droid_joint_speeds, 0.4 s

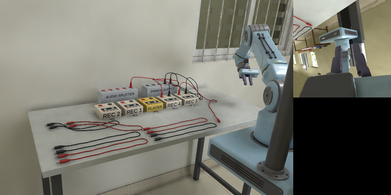R joints 32 59 -9 65 -51 136 -61, 460 -315 161, -67 40 -63, -51 -86 0, 20. Torso joints 521. Base. Camera -403 842 519, 81 -48 -33, -50 -87 5

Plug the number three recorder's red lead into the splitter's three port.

[0.01, 0.01, 0.00, -0.01, -0.01, 0.01, -0.01, 0.72, 0.000, 0.005, 0.279, -0.002]
